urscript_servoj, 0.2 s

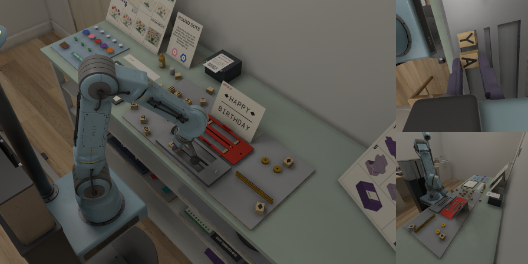R joints 25 8 -5 129 2 71 -153, 347 -94 61, -6 40 -91, 100 -1 -7, 23. Torso joints 341. Camera -190 -774 1087, 46 49 -74, 73 -68 0
servoj([0.4428, 0.1434, -0.0829, 2.2530, 0.0414, 1.2364, -2.6620])
rq_move(175)
set_torso([0.341])

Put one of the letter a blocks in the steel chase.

servoj([0.4394, 0.1657, -0.0825, 2.2573, 0.0406, 1.2269, -2.6504])
rq_move(209)
